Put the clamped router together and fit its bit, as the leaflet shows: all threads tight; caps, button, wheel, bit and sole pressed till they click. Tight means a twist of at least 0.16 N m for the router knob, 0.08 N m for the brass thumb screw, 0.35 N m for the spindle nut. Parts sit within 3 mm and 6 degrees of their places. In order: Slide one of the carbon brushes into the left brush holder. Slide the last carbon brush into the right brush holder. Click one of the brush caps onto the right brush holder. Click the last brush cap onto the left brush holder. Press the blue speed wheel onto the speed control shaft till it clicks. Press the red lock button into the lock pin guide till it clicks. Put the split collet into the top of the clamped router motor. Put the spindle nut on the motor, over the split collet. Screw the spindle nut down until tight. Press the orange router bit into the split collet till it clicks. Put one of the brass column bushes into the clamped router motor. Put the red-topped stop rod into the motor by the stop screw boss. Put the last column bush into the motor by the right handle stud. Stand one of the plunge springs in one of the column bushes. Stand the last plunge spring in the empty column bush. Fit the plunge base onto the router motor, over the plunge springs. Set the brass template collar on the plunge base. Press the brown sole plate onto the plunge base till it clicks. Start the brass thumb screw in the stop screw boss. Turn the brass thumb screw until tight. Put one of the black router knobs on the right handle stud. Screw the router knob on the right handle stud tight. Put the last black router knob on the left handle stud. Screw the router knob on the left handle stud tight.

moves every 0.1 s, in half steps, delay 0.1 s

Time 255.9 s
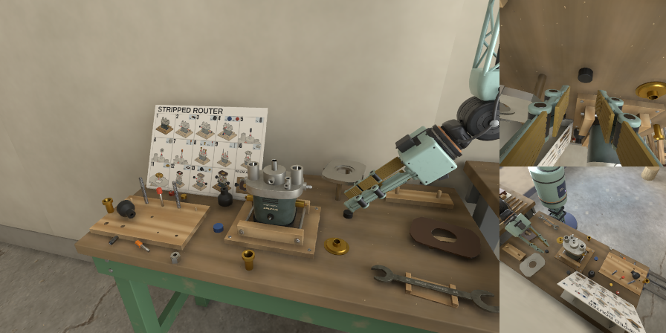C527 R568617419432571521470500404044e624439397

R492522502
R490534503
R494538502
R498532501
R500520500500502500474
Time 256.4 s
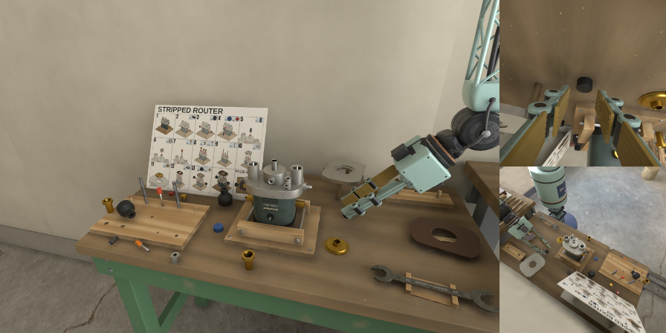C527 R566625420432571521471500404044e623447401

R500508500
R500502500
hold
hold
hold
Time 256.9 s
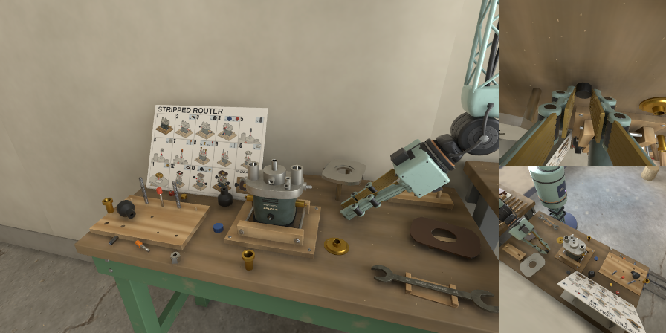C527 R566626420432571521470500405025e623448402

hold
R500500500500500500490
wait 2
R500490500
R500480500
R500470500
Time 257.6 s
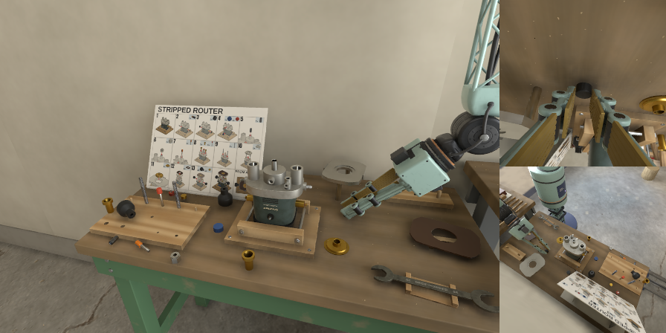C527 R566624420432571521470500405025e623446401

R498468499502498499500
R495468495510484499500
R492470492522470498500
R488478487533456500500
R485482483541446500500
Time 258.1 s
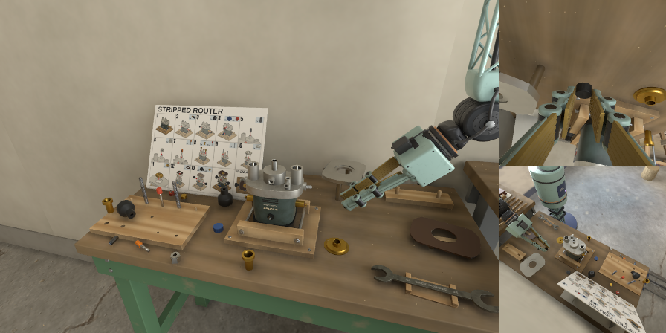C527 R564615418429568518494519402025e623439397

R483488482546442501500
R483490482548442502500
R483492482549444504500
R485494481549444504500
R483496482549444506500
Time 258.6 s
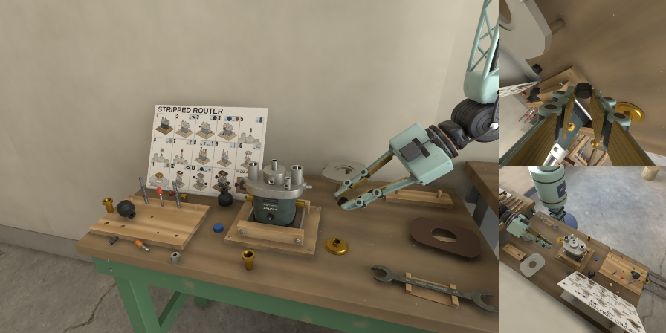C527 R560613413423563509536555425025e625442399

R483498482550444508500
R483496482550446508500
R483496484550446510500
R481496482550446510500
R481498482551448512500
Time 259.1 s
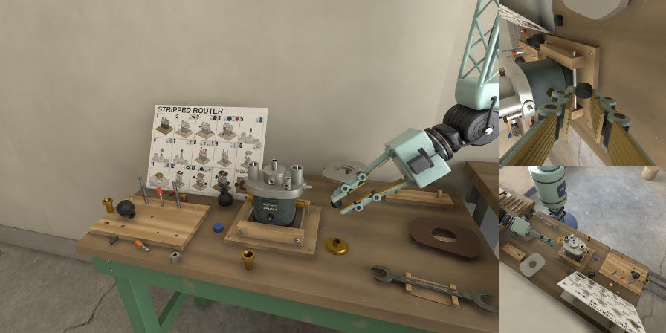C527 R555612409417556495556581483025e624447402

R479496483551448514500
R478498485551448514500
R472498489552448516500
R470498489550450516500
R467498492543456514500
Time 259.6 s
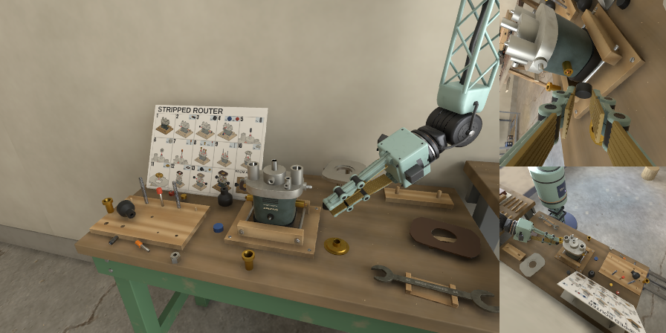C527 R549611405416551480538580546025e618451404

R466498494534464512500
R469498500523476509500
R474498505514488505500
R486498504507496502500
hold
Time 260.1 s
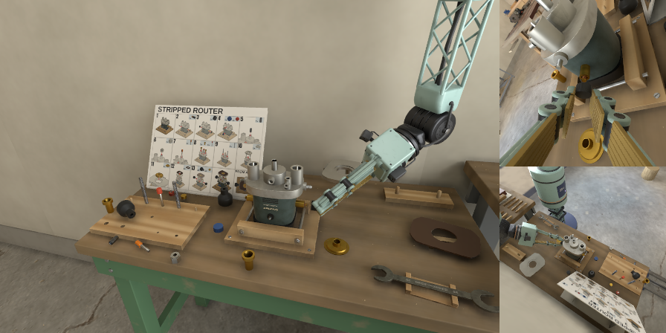C527 R542611405418550473521571567025e611452405

hold
hold
R490500503
R483500505500498500500
R481500505
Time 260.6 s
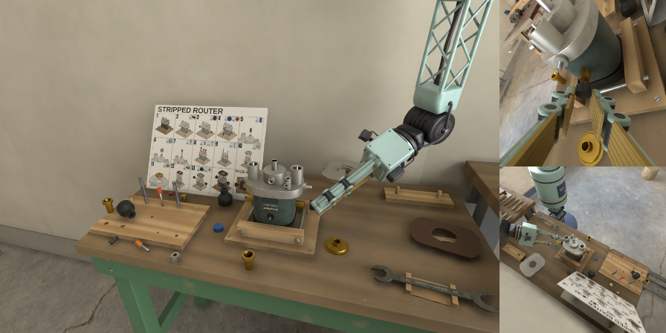C527 R539611405418550473521571567025e609453405

R487500505
R491500504
R492500502
R494500502
hold
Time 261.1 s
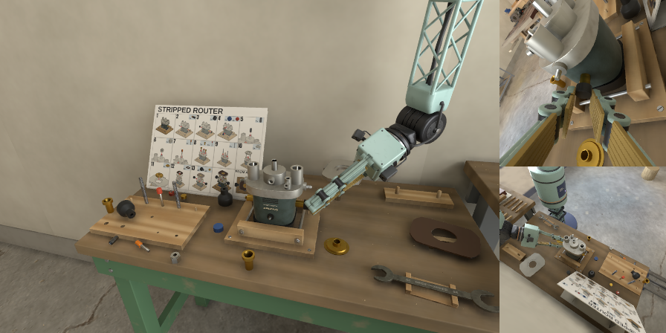C527 R537611406418550473521571567025e607453406

hold
hold
R492502500
R482504503
R478504502
R474506503
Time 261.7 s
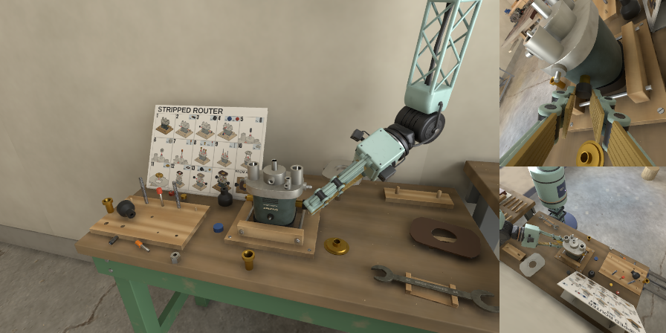C527 R537611406418550472521571567025e606453406

R476506502
R476506502
hold
hold
R486504502
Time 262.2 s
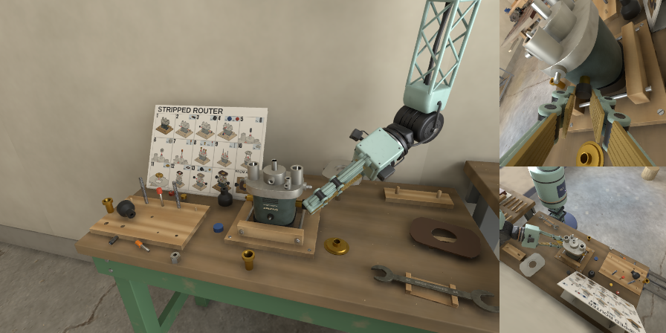C527 R536611406418550473521571568025e606453406

R494502500
R500502500
R503500497
R503500497
hold
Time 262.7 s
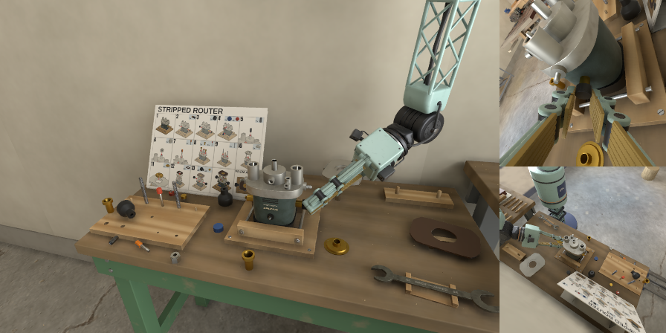C527 R536611406418550473521571568025e606453406

hold
R501500498500500500513
R500500500
R500500500
hold
hold
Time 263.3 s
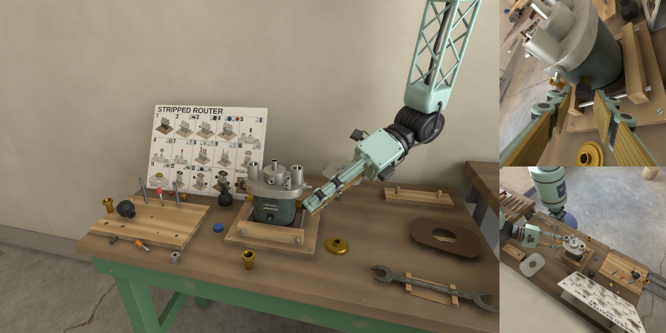C527 R536611406418550473521571568038e606453405

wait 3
R509494504
R520488505
R529482509
R532482510
R536478513500502500500
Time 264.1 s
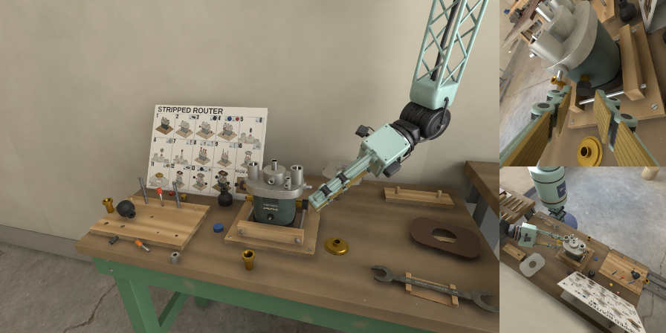C527 R542608408418550474521570568038e611450404

R543472516502506499500
R561458528506510498500
R569446542513510495500
R530452560525506485500
R473468573537500476500
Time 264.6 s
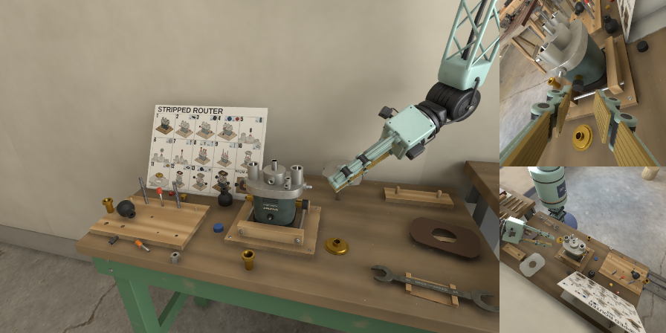C527 R555597417418556485529562573038e620437396

R424486575544494470500
R405498572545492468500
R396512570543492466500
R396528568541492467500
R403550564536492470500
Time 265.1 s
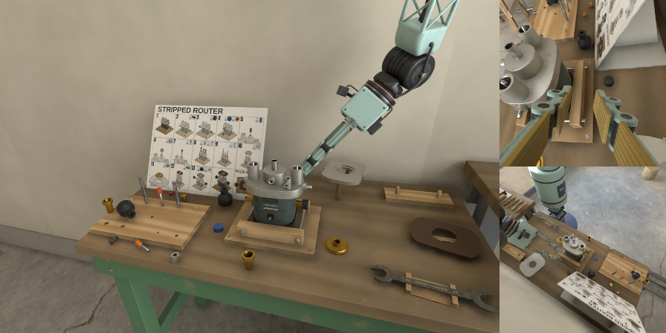C527 R532598436437577503533523591038e591424386

R412570558528492474500
R428578548521494478500
R443568535516498483500
R462548522513500488500
R476532512509500494500
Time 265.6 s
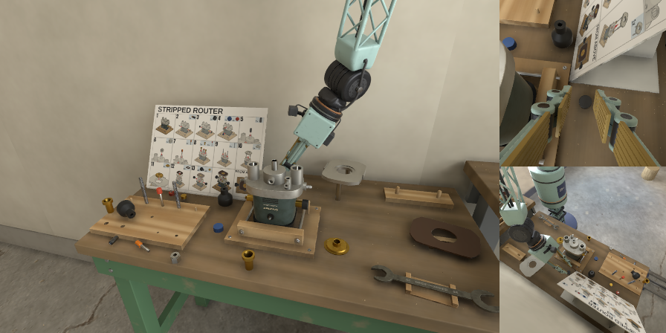C527 R516615448451586513530503595038e571434390

R487514505505500497500
R495506503
hold
hold
R498510501
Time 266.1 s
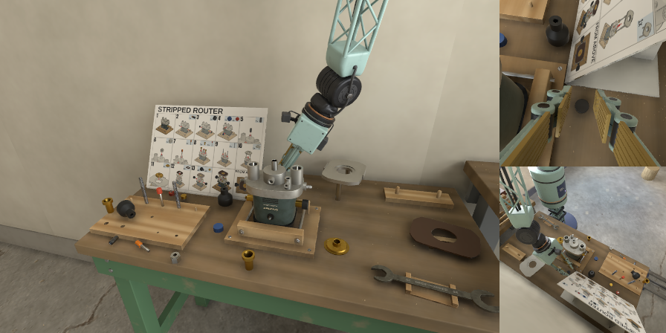C527 R514617448452587514530500595038e568436390

R501522502
R501536502
R501538502502502499500
R498530501
R500520500500500500480
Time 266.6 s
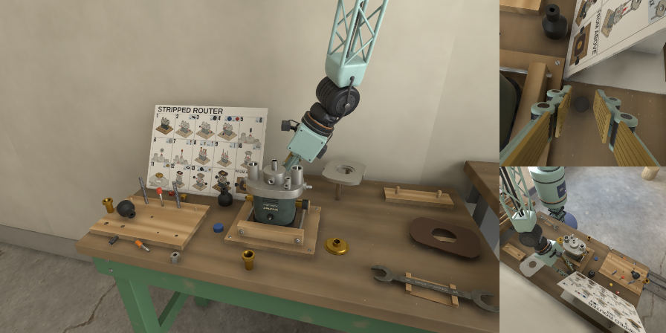C527 R514625449452587515530500595038e567441393

R500510500500500500500
hold
R499498498
hold
hold
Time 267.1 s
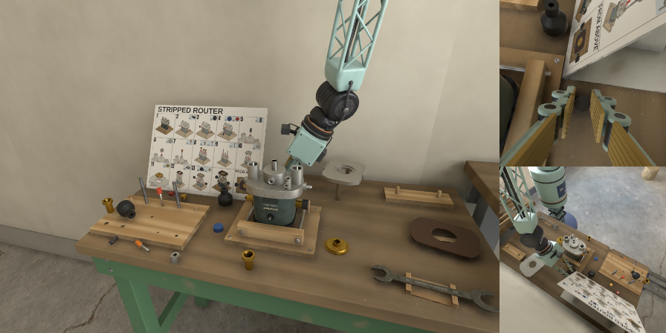C527 R514625449452587515530500595025e567442394

hold
hold
R500500500500500500490
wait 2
R500490500
R500480500
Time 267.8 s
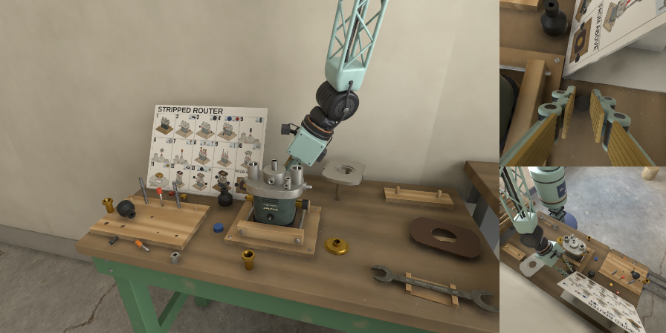C527 R514625449452587515530500595025e567442394

R500470500
R500466500
R499458498
R500444494499500502500
R498420484499500504500
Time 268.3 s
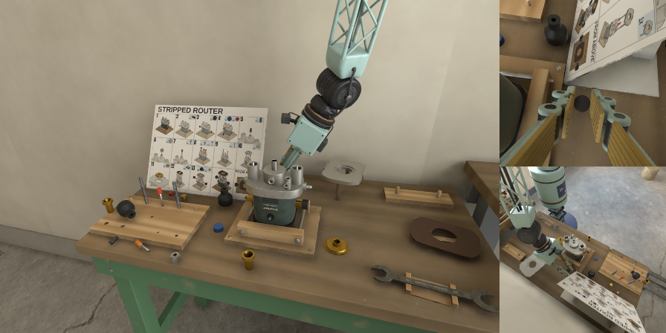C527 R514612448452586516531500595025e569434389

R498394476499500504500
R496376468500498506500
R495372464498498507500
R493378448492498508500
R492390428486498508500
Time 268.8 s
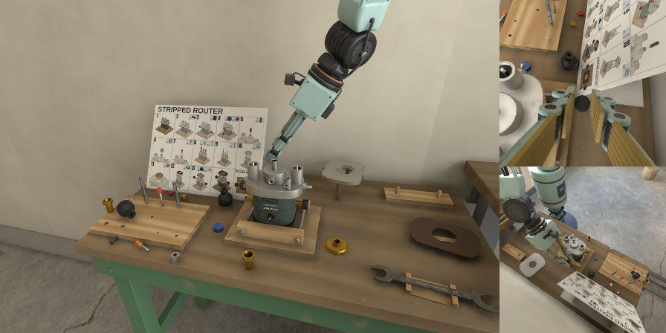C527 R513583439448584516531502595025e574410370

R490412405477496506500
R487430386470494504500
R486452374466494496500
R486466367464492489500
R488478365462490481500
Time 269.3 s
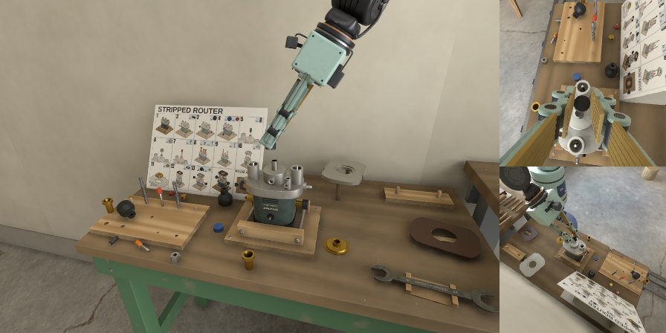C527 R510566410448586496530522593025e575395351

R487486363464488474500
R487494363467486467500
R487500363468486463500
R488502365469484459500
R489504369470480454500
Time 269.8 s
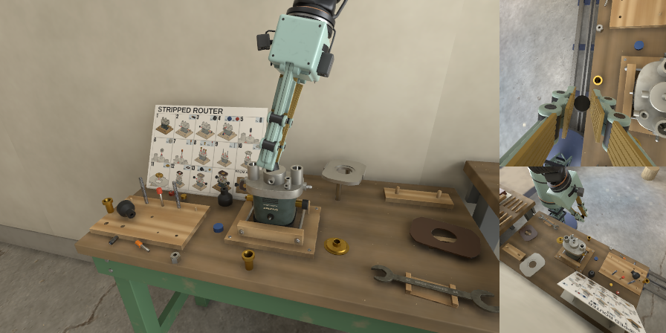C527 R507564374475592469530538588025e562391339

R489508379473478451500
R490512391479478450500
R493512401483478449500
R493512409489476449500
R494514419493476448500
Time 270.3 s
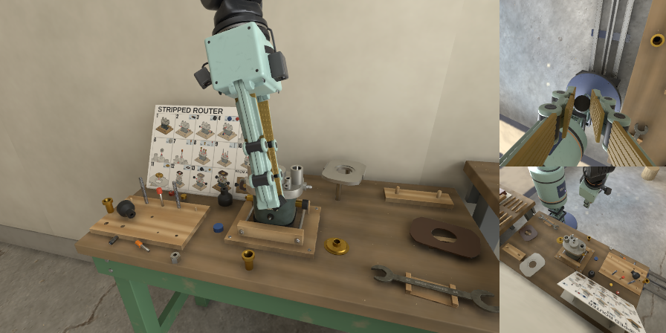C527 R505566346523587456530537588025e536398332

R495516423497476449500
R495520431504476451500
R495522433509474454500
R494526436511472456500
R495530439514472457500
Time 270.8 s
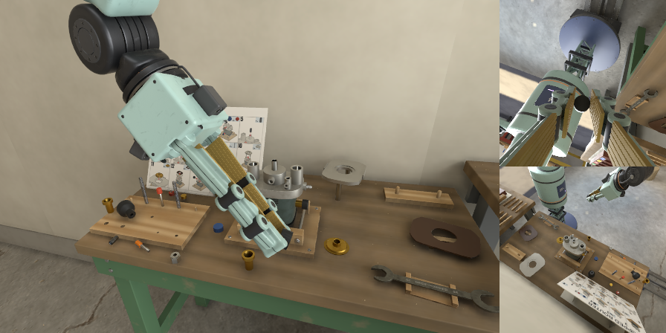C527 R503571326569567473520518596025e505414320

R495534450515476463500
R498534459513480472500
R499528471510486481500
R499518482506492490500
R500510492501496498500
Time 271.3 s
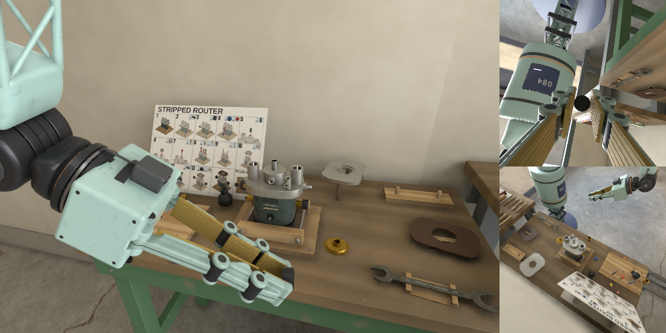C527 R503578317584553490508505600025e485429306

R501504498500500500500
hold
hold
B501500497
B502500489
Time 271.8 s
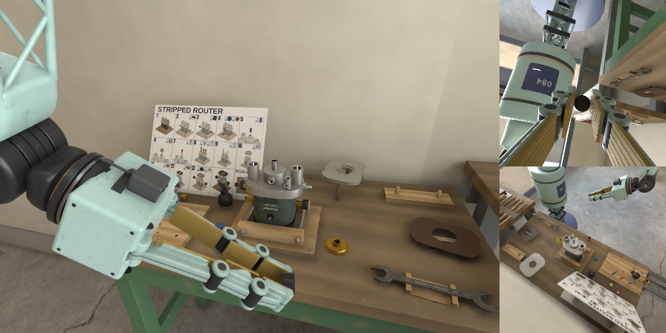C527 R503578318584553490509506599025e484429307

B505500478
R501500502 B507500465
R499500502 B510500453
B512501443
B514502436
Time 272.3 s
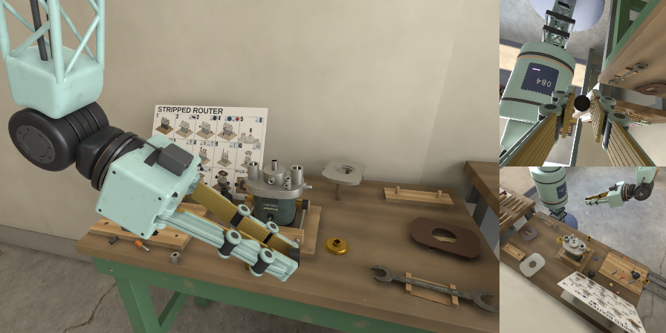C527 R508578334582553478522506597025e488429325

B516502429
B517503424
B518505421
B517505420
B517506421
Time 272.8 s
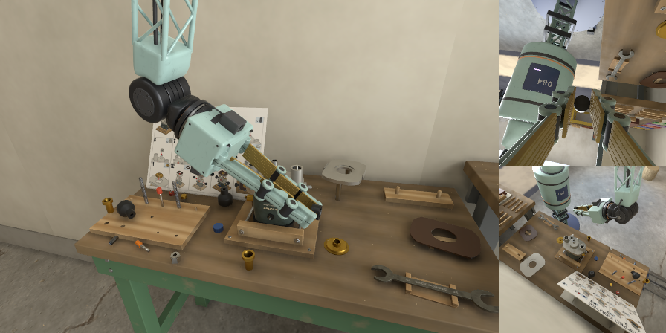C527 R524578362572553456549506587025e503429359

B515507424
B514507429
B512507436
B510507444
B508506454
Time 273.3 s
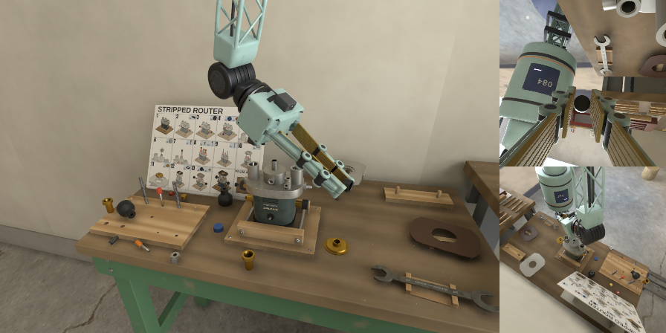C527 R544578380559553439569506572025e523429383

B506504465
B504503477
B502502489
hold
hold
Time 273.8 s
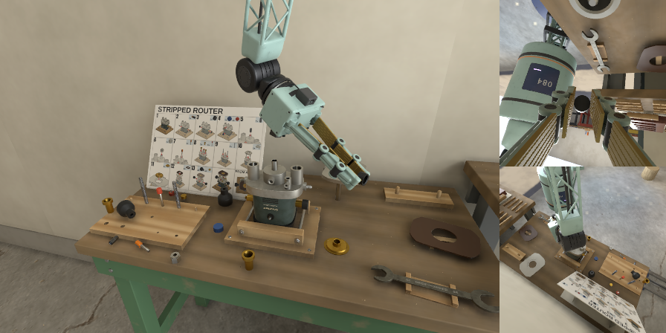C527 R550578384555553435574506567025e529429389

hold
hold
R493500487498496499500
R484500471497492495500
R468500446496484491500
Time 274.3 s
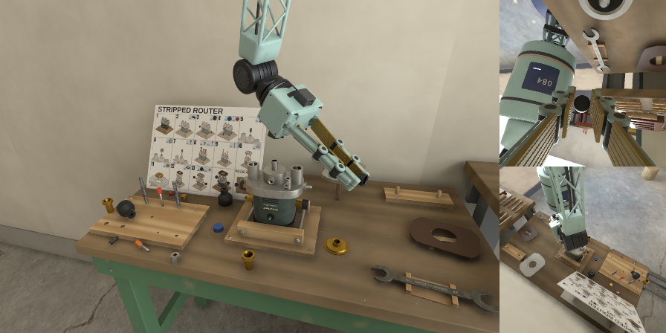C527 R548578380559551437571505570025e526430387

R455498429493476487500
R444498426494470485500
R438500435496470485500
R431500450500470484500
R426500463506470484500
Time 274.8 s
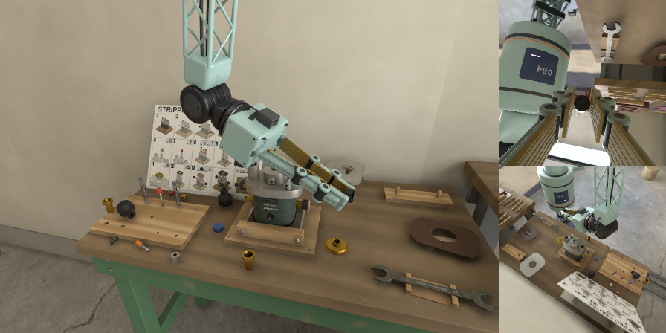C527 R534578365579541454551499586025e498434371

R416500480512468484500
R408498497519466487500
R393500519530466488500
R382502541538468488500
R380508562543472491500
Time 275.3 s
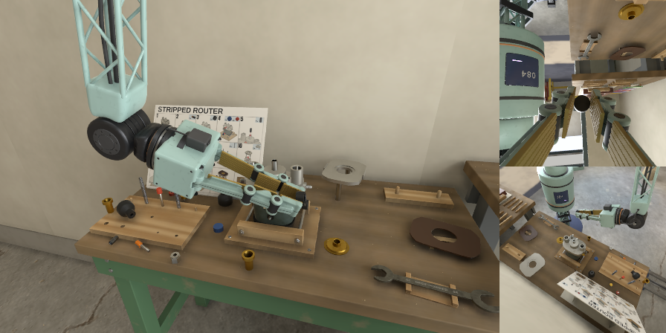C527 R508578366592536488523474594025e472441349

R388518578544476495500
R405534595543482497500
R422548605539488498500
R445564613533494500500
R464574615530500503500
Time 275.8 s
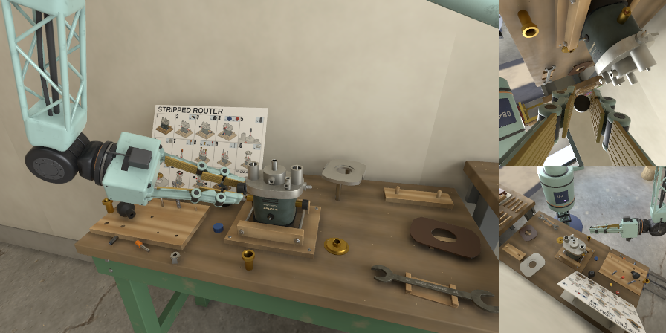C527 R484587390594532509512442581025e460461349

R482584616524502504500
R496586613520504505500
R507578599516504506500
R511568584512504507500
R509548560510502506500
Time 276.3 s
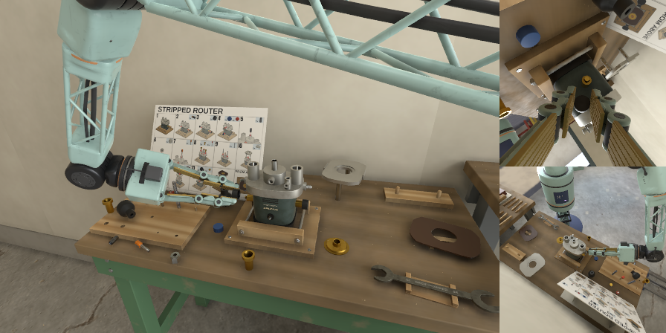C527 R481607417594534507520431570025e461487366

R508532537
R506514517503498503500
hold
R503500503
hold
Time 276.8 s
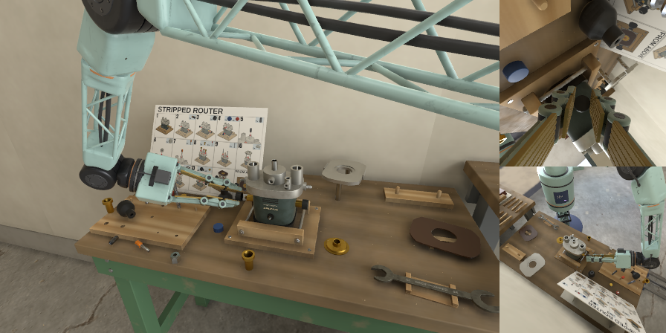C527 R482611422593535508521429568025e462490369

R501500502500500500500
hold
R506500498
R514500496
R517500495
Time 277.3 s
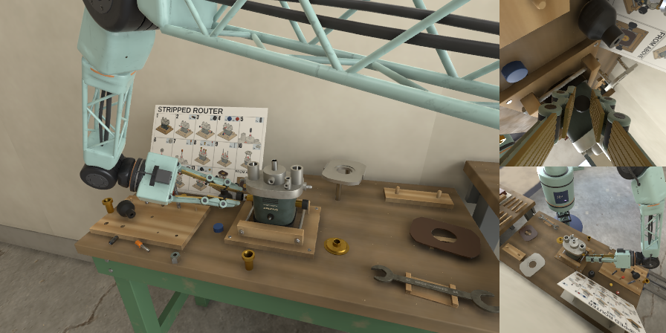C527 R484611421593535508521429568025e463490369

R515500496
R514502496
R510500497
R508500498
hold
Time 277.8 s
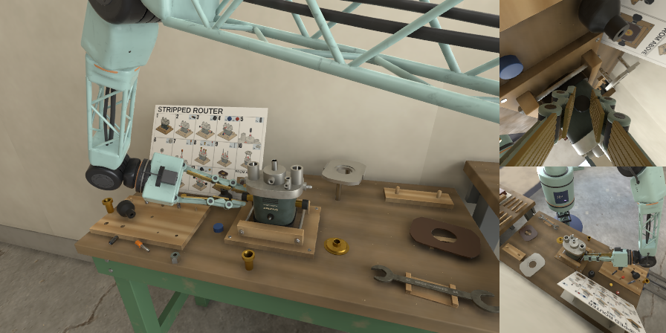C527 R487612421593535508521429568025e464487370

hold
hold
R510500497
R518502497
R524504496
R530504494
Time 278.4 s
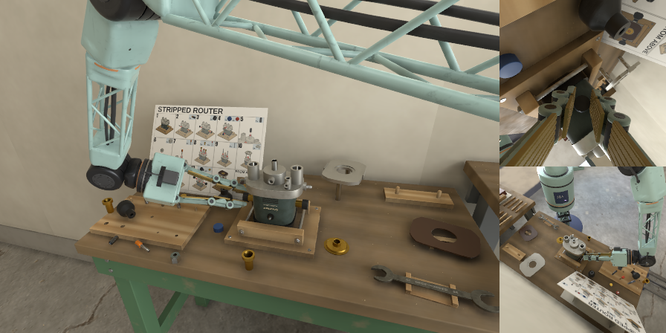C527 R487612420593536509521429568025e464486369

R528504497500502500500
R528504495
hold
hold
R518504497
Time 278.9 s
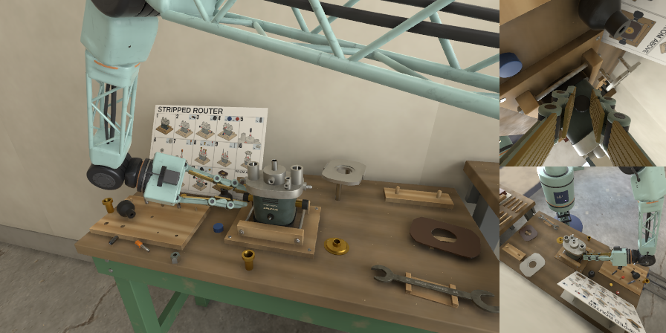C527 R488612420593536508521429567025e464486370

R508502498
R502500499
R497500503
hold
hold
